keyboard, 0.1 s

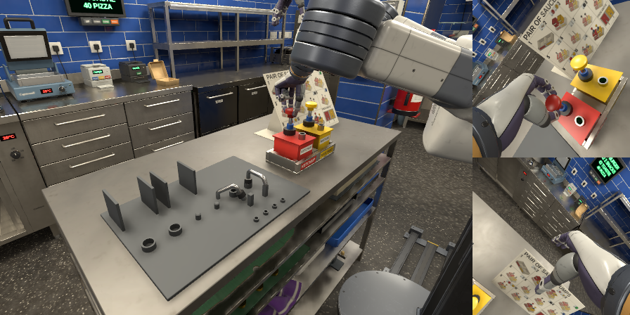R 191 -25 1038, 0 100 0, -83 0 56, 96, tips 15 -12 123, 21 106 124, 4 106 125, -13 107 122, -28 104 102. L 179 234 800, 1 100 1, 25 1 -97, 31, tips 15 -23 124, 25 -68 125, 6 -69 125, -10 -43 56, -22 -42 51. Base. Camera 421, 0 45 89, 100 0 0

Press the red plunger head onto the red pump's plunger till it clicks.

L> a1 r19 w3 i1 j1 x15
